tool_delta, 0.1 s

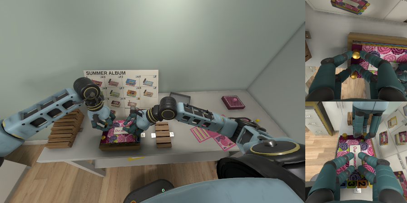R -113 465 249, -77 64 -2, -2 0 100, 8, tips 18 -12 131, 19 12 131, -19 12 131, -19 -11 131. L -225 478 263, 1 100 -10, 99 0 14, 10, tips 20 13 129, 19 -13 130, -19 -6 130, -19 3 130. Base. Head -20 49. Camera 566, 0 75 66, 100 0 0

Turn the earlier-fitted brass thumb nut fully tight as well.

R496501504500500500499t500500500i500500500m500503501r500498501 L502492500505500551490t498473484i500541469m500538468r500462467 B500500500
